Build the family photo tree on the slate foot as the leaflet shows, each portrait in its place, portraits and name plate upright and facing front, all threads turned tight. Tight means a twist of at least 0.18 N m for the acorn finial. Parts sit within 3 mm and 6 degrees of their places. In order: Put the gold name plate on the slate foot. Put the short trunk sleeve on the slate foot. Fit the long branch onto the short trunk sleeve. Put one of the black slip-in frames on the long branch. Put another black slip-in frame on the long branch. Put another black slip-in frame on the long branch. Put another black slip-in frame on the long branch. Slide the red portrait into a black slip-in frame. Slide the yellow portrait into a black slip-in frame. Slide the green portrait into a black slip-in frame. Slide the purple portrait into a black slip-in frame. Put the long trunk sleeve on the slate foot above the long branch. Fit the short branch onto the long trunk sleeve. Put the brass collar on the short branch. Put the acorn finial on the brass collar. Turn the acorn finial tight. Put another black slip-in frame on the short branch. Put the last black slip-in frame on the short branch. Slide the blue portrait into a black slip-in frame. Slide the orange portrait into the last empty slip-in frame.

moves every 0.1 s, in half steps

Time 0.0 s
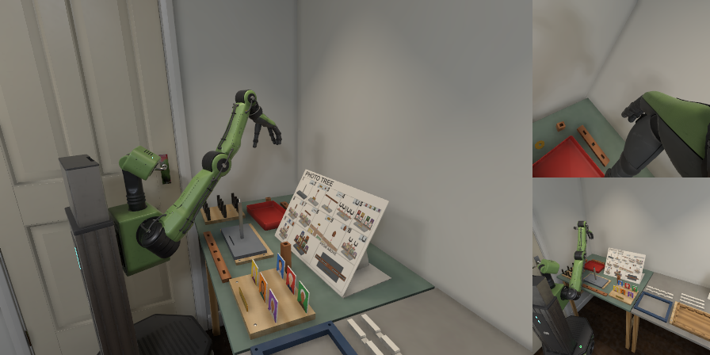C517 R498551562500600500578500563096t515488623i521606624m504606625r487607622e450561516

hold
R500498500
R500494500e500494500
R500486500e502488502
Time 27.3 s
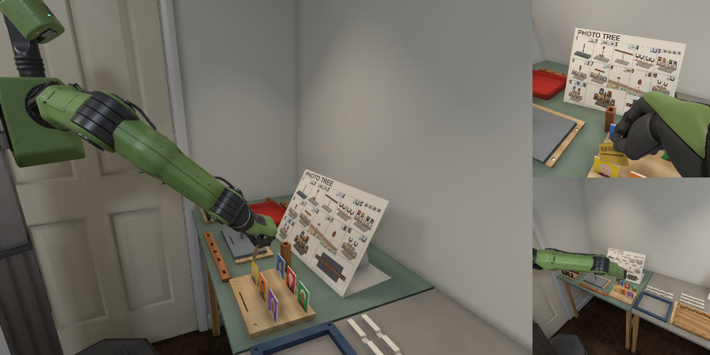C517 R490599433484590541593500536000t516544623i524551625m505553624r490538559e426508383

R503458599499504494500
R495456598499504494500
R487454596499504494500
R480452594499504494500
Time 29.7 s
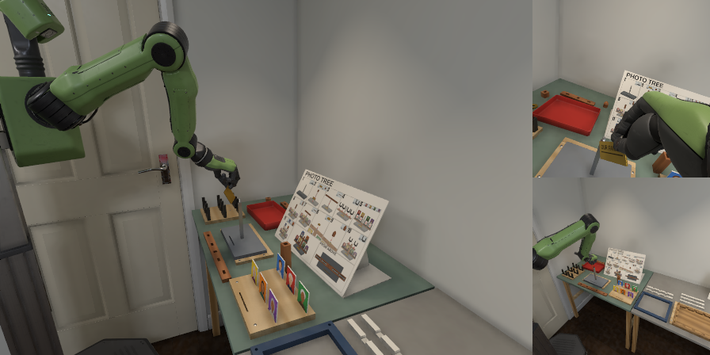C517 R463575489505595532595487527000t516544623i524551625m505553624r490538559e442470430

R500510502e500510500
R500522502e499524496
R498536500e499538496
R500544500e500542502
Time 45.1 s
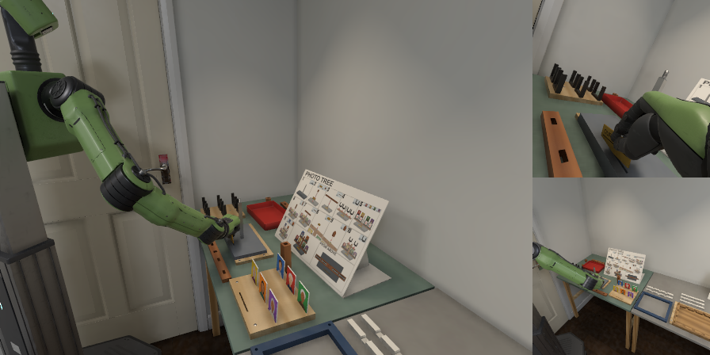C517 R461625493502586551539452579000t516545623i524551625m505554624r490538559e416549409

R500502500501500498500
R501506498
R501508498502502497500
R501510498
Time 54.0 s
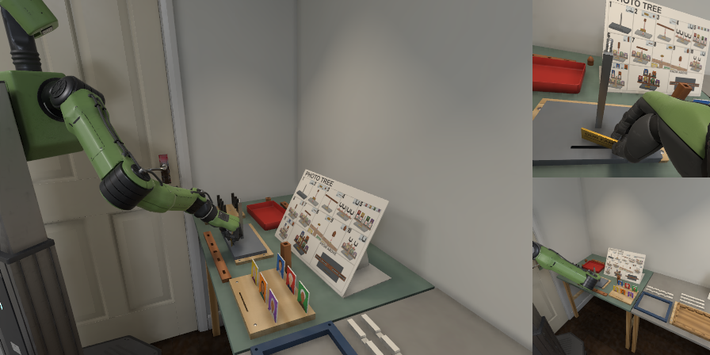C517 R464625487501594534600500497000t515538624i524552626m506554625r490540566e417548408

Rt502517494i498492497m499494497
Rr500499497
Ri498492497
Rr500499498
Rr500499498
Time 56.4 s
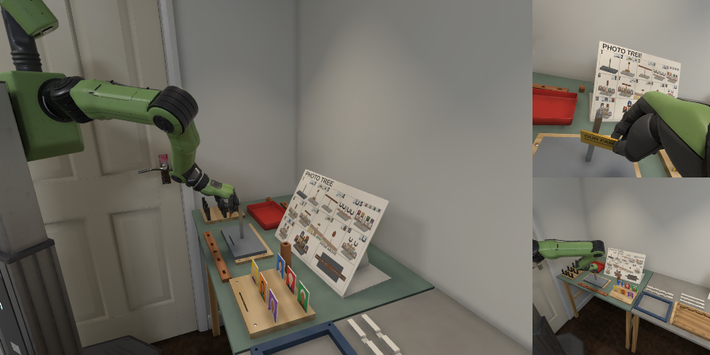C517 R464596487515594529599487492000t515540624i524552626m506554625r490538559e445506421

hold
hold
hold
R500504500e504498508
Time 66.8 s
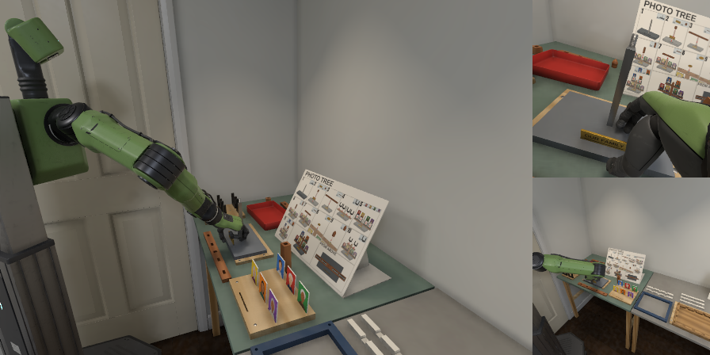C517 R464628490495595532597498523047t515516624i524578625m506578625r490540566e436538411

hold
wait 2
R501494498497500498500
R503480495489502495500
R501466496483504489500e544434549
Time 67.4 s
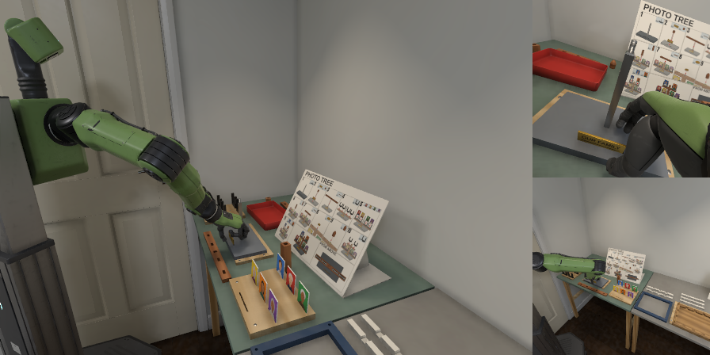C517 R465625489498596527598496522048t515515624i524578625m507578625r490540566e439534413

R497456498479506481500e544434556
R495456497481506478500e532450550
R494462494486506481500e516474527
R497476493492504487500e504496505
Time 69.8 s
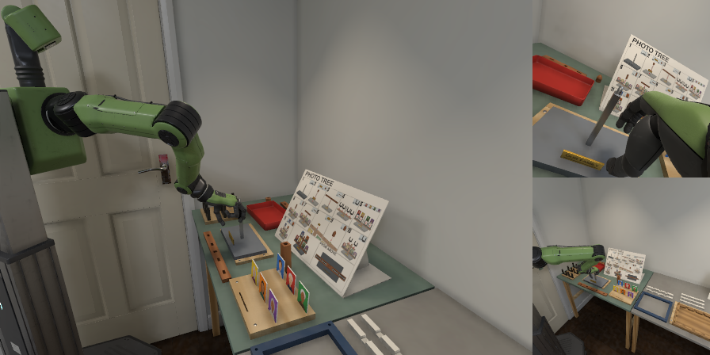C517 R464606488514598515597483518048t515515624i524578625m507578625r490540566e446515423

R500442500e505446511
R501446498e502452504
R501450498e500454500
R499450497e500454500
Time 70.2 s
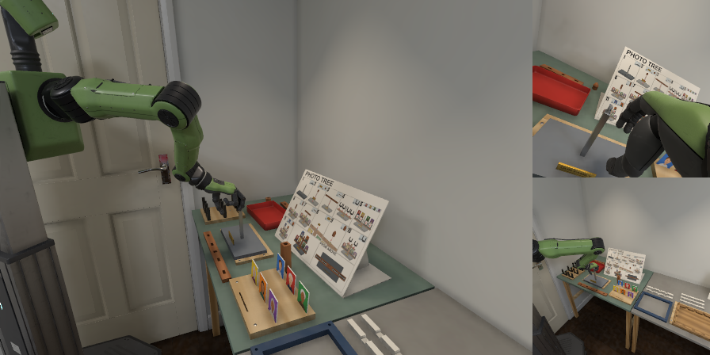C517 R464596488515598514597482518048t515515624i524578625m507578625r490540566e446504425

R501450498e500454500
R501450498e500454500
R501452498e500456500
R501450496e500456500
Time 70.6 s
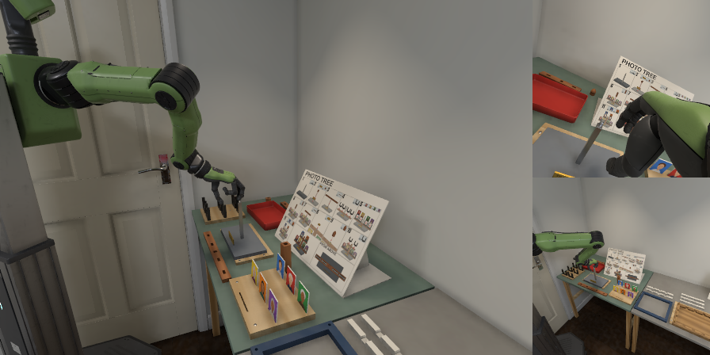C517 R464586488515598514597482518048t515515624i524578625m507578625r490540566e446494425

R501450496e500454500
R501450498e500454500
R501450498e500454500
R501452498e500456500
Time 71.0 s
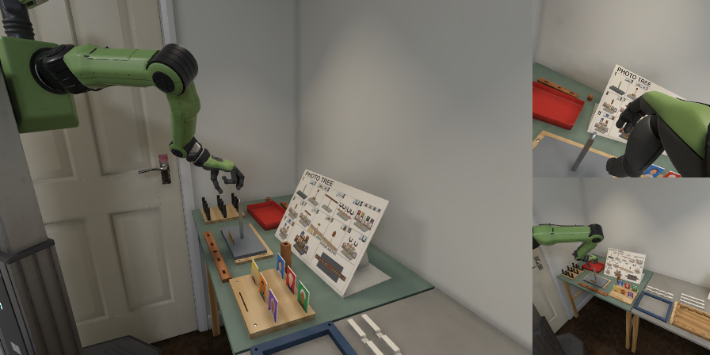C517 R465576488515598514597482518048t515515624i524578625m507578625r490540566e446484425

R499450497e500454500
R499452497e500456500
R501460498e496462492
R501472498e492480483
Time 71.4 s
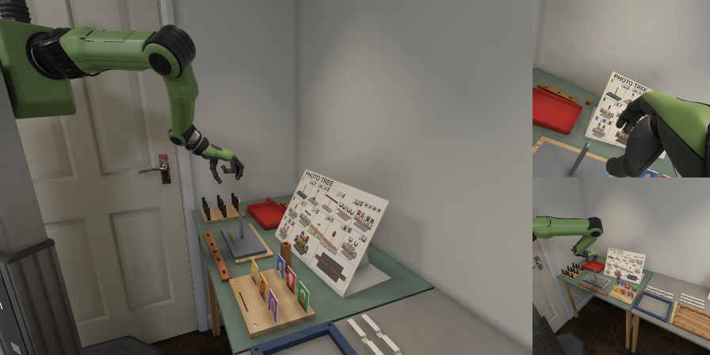C517 R465567488514598514597483519048t515515624i524578625m507578625r490540566e446474424

R500486500e493492488
Re499500497
hold
hold
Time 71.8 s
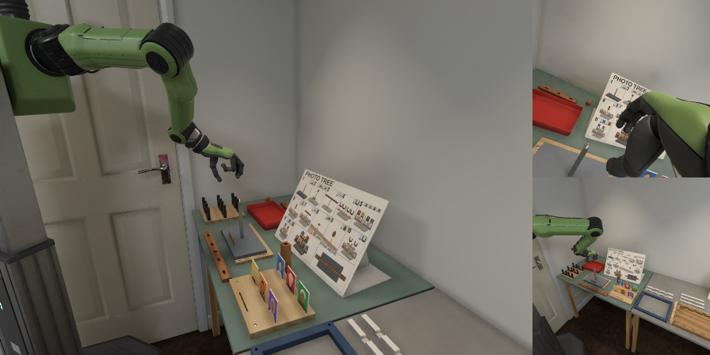C517 R465566488514598515597483519048t515515624i524578625m507578625r490540566e445474422

hold
R498498499
R493508493501500503500
R485524483499500509500
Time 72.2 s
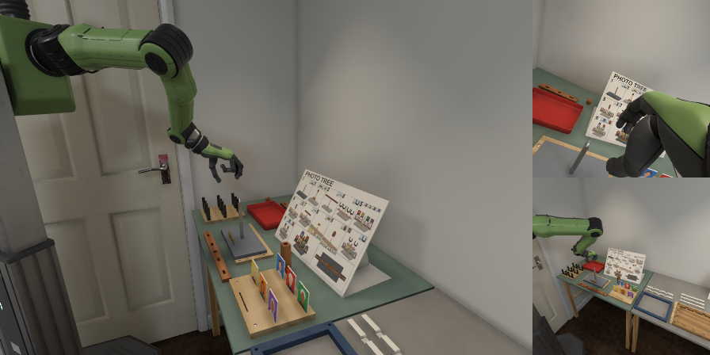C517 R464567487512598515597485518048t515515624i524578625m507578625r490540566e445474422

R475540469499500516500
R462554456497500522500
R454560450498500525500
R453556447498500525500
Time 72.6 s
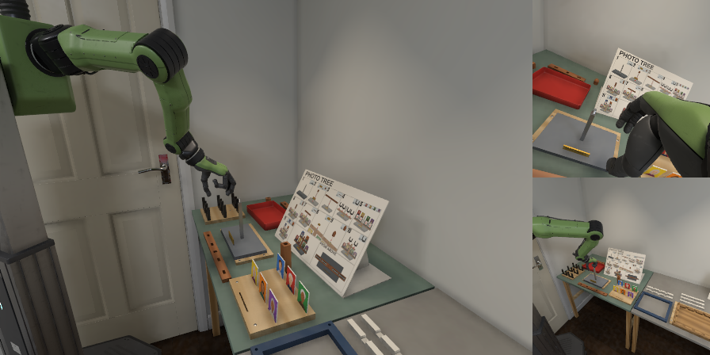C517 R455579478497599513598501519048t515515624i524578625m507578625r490540566e443477418

R457546452500502522500
R466536461501502517500
R476522474499500512500
R489508488
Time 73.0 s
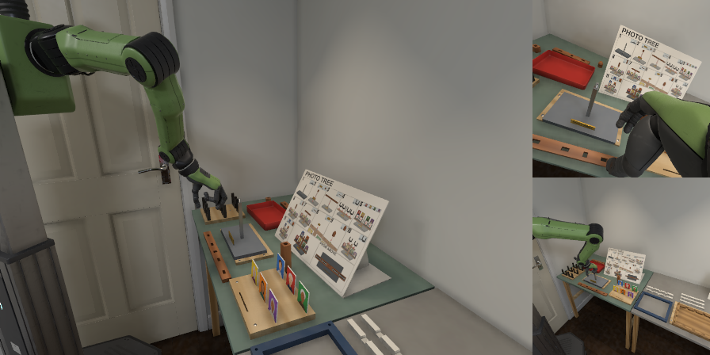C517 R448585470486598513598512518048t515515624i524578625m507578625r490540566e439479413

R498500499499500502500
hold
hold
hold
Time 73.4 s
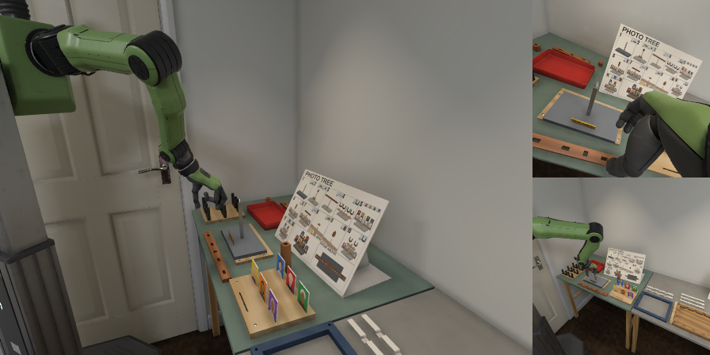C517 R448585470486598513598512518048t515515624i524578625m507578625r490540566e440478414

B500500497
B500500488
B500500474
R499500497 B500500459
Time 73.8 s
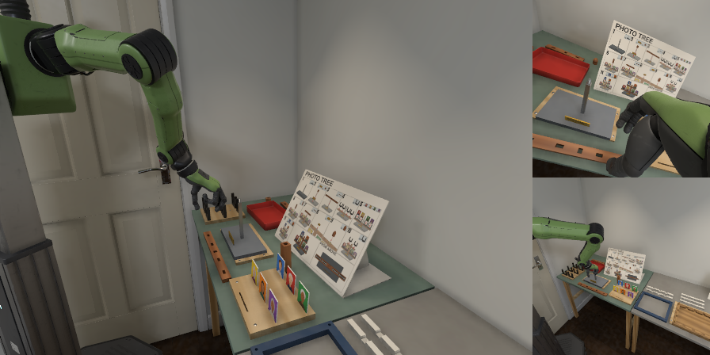C517 R449585464486598513598512513048t515515624i524578625m507578625r490540566e439478410

B500500447
B500500438
R499500497 B500500432
B500500426
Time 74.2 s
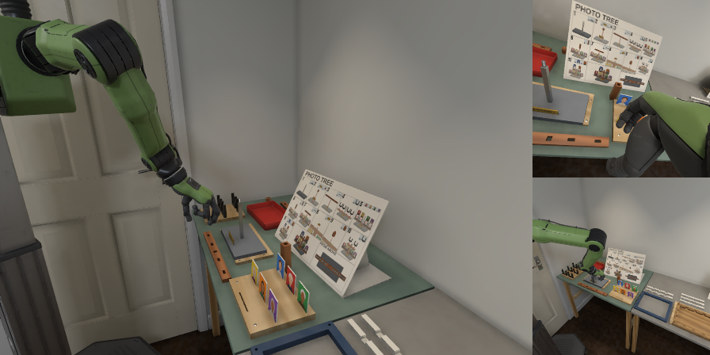C517 R447586440489598515599512494048t515515624i524578625m507578625r490540566e428478390

B500500424
B500500424
B500500427
B500500433
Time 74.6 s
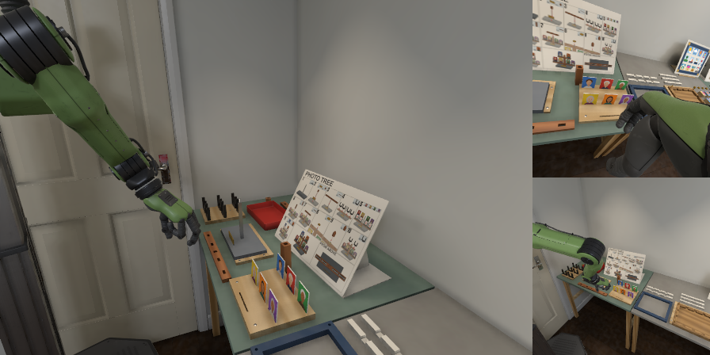C517 R440586412493598518595512472048t515515624i524578625m507578625r490540566e410479368

B500500441
B500500452
B500500464
B500500477
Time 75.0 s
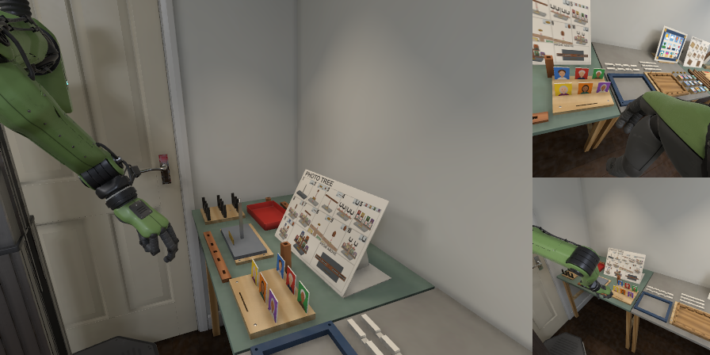C517 R433586397495598518591512460048t515515624i524578625m507578625r490540566e395479356

R502498502 B501500490
R502498504 B507500498
B518500501
B532500501
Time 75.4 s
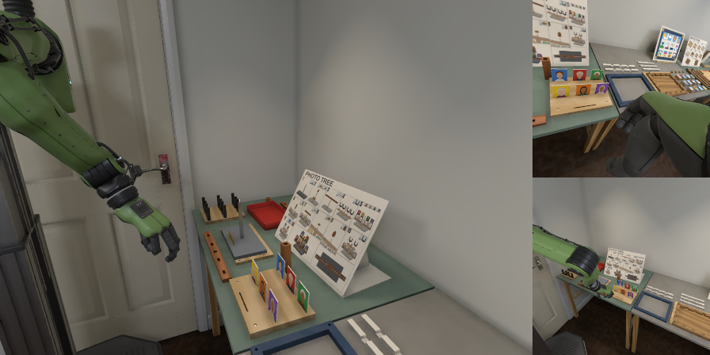C517 R436585399496598519590512459048t515515624i524578625m507578625r490540566e396479356

R506502504 B544500501
B553500501
B559500501
B563500500
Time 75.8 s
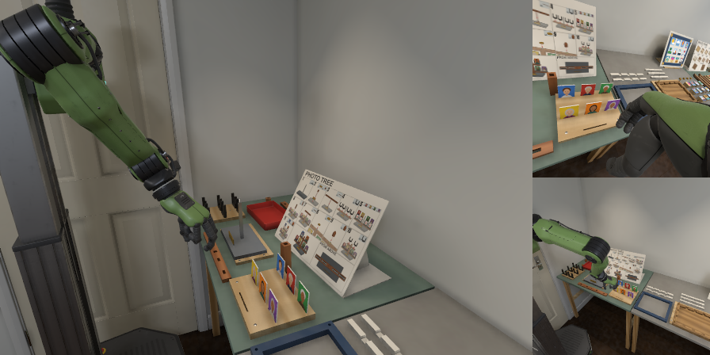C517 R457585411495598518591512459048t515515624i524578625m507578625r490540566e415479367

B564500500
B561500500
B555500501
B546500501
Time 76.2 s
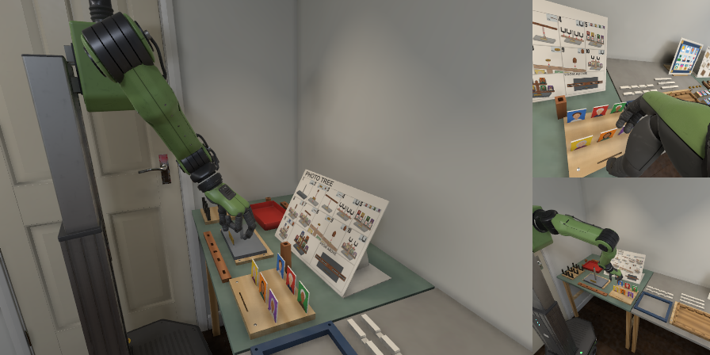C517 R479586424495598518591512459048t515515624i524578625m507578625r490540566e437478380

B535500500
B523500500
hold
B501500504
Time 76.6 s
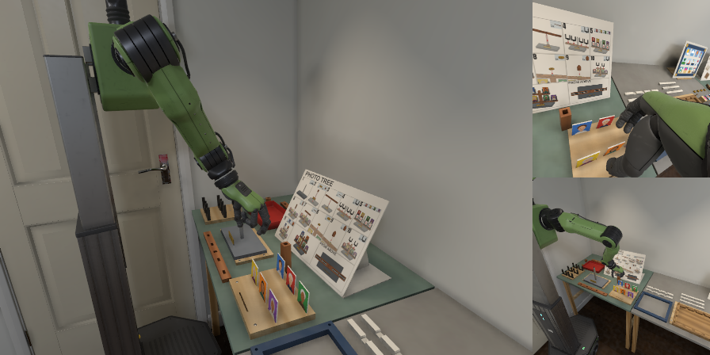C517 R486586428495598518591512459048t515515624i524578625m507578625r490540566e447478386

B499500510
B500500519
B500500527
B500500535
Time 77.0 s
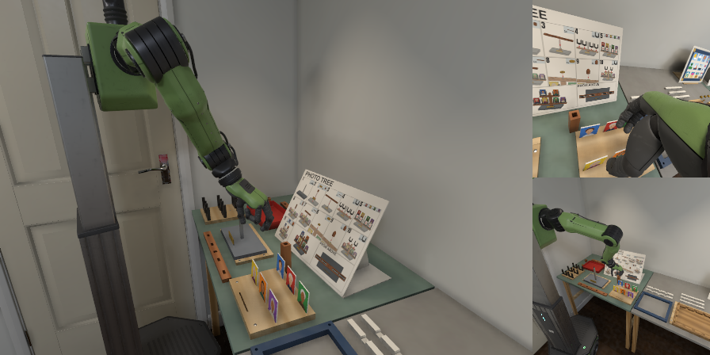C517 R489585434494598518593512465048t515515624i524578625m507578625r490540566e451479389

B500500542
R498498502 B500500549
B500500555
B500500560
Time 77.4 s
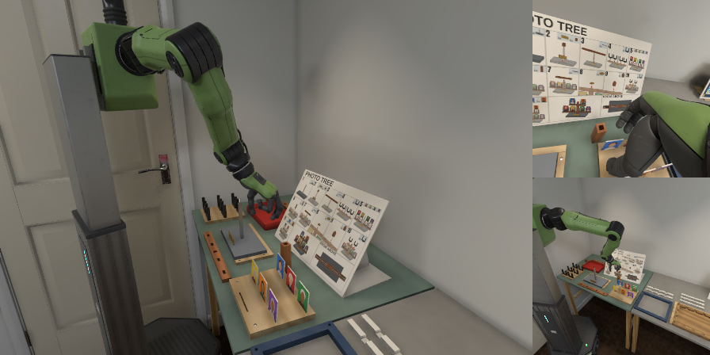C517 R496585452491598517597512479048t515515624i524578625m507578625r490540566e465479401

R502500502 B500500566
B500500571
B500500575
B500500578
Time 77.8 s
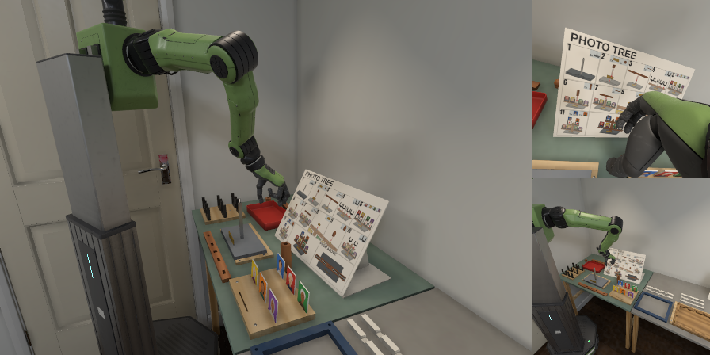C517 R501585479488598515599512501048t515515624i524578625m507578625r490540566e482478421

B500500581
B500500583
B500500585
B500500585
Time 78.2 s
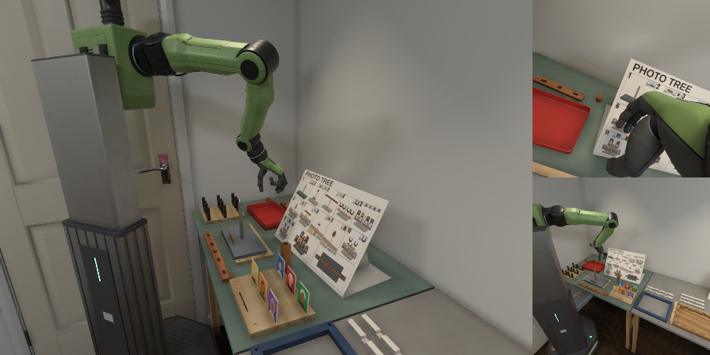C517 R500585510485598511596512525048t515515624i524578625m507578625r490540566e495478449

B500500586
R499498502 B500500584
B500500583
B500500580
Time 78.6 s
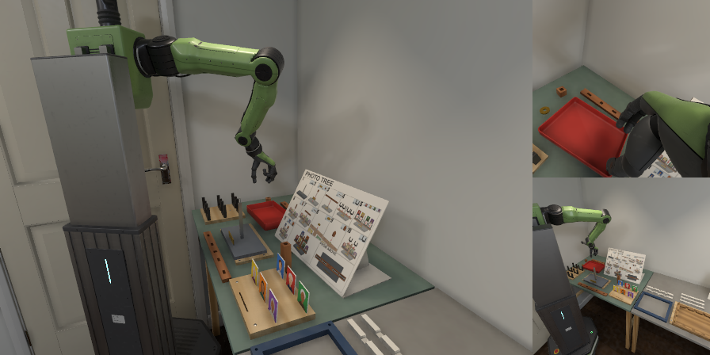C517 R491585541482598507587512548048t515515624i524578625m507578625r490540566e501478481

B500500577
B500500573
B500500569
B500500564
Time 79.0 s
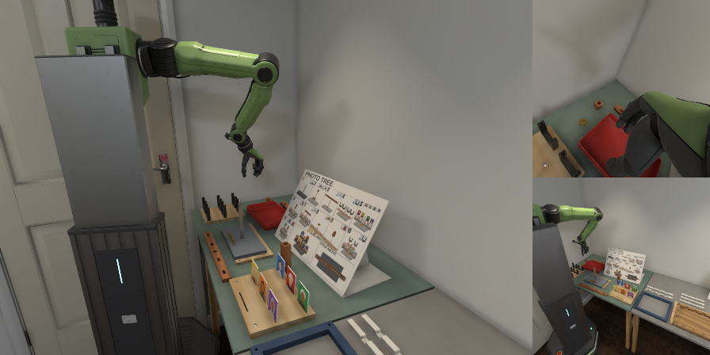C517 R477585565481598503575512565048t515515624i524578625m507578625r490540566e500478509

B500500558
B500500551
B500500545
R501502497 B500500538
